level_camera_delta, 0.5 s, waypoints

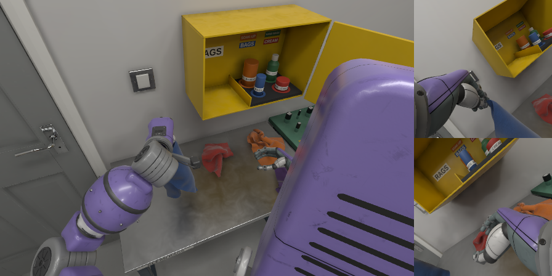R 219 664 551, -95 31 0, 0 0 100, 50, tips 15 14 124, 21 79 125, 4 79 125, -12 80 122. L -104 462 461, -7 86 50, 11 50 -86, 0, tips 14 -45 125, 22 -52 126, 4 -45 125, -13 -47 122. Base. Camera 824, 1 70 71, 100 -2 0

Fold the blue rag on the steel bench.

R499499499500501500501t500499500i500500500m500500500r500500500 L500500500t507458476i495527486m502510494r500500500 B500500500
